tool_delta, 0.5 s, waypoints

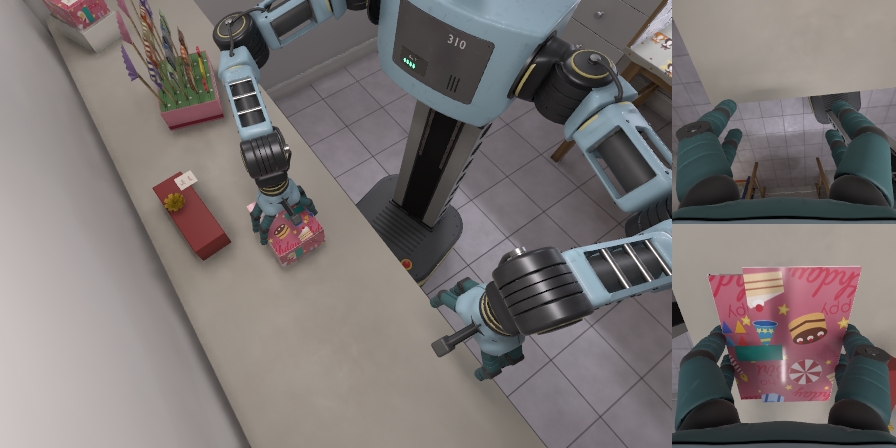R -128 735 365, 2 100 -6, -83 -1 -56, 112, tips 19 -63 131, 19 65 131, -19 65 131, -19 -64 131. L 186 567 93, 0 100 0, -45 0 89, 100, tips 19 58 131, 19 -58 131, -19 -58 131, -19 58 131. Base. Camera 1680, -2 90 43, 100 2 0

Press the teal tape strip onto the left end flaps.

R498501534500499500485t500524504i499471505m500465505r500526505 L500500500500500500501t500500500i500499500m500500500r500500500 B500500500
